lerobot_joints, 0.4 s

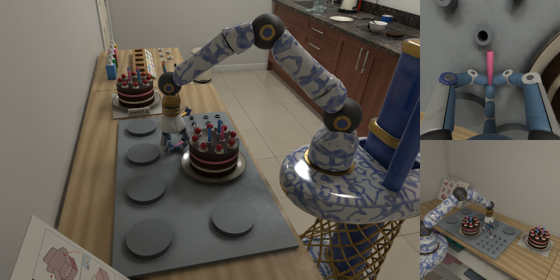R joints 31 43 16 86 -14 53 -116, 558 -186 12, 0 0 -100, -25 97 0, 8, tips 0 -12 132, 11 6 131, -10 6 132. Torso joints 494. Base. Camera 631 716 645, -19 -82 -55, -98 21 2
{"j1.pos": 31.4, "j2.pos": 42.9, "j3.pos": 16.2, "j4.pos": 85.6, "j5.pos": -13.5, "j6.pos": 53.3, "j7.pos": -115.9, "grip.pos": 6, "thumb_x.pos": 0.0, "thumb_y.pos": -12.3, "thumb_z.pos": 131.5, "index_x.pos": 10.6, "index_y.pos": 6.4, "index_z.pos": 131.5, "middle_x.pos": -10.0, "middle_y.pos": 5.7, "middle_z.pos": 131.5, "t1.pos": 494.1, "forward.pos": 0.0, "left.pos": 0.0, "turn_left.pos": 0.0}

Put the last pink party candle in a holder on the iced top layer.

{"j1.pos": 31.6, "j2.pos": 41.7, "j3.pos": 16.5, "j4.pos": 85.1, "j5.pos": -13.2, "j6.pos": 55.0, "j7.pos": -116.1, "grip.pos": 0, "thumb_x.pos": 0.0, "thumb_y.pos": -10.7, "thumb_z.pos": 130.5, "index_x.pos": 8.0, "index_y.pos": 4.4, "index_z.pos": 129.5, "middle_x.pos": -6.8, "middle_y.pos": 4.0, "middle_z.pos": 129.6, "t1.pos": 494.1, "forward.pos": 0.0, "left.pos": 0.2, "turn_left.pos": 0.0}
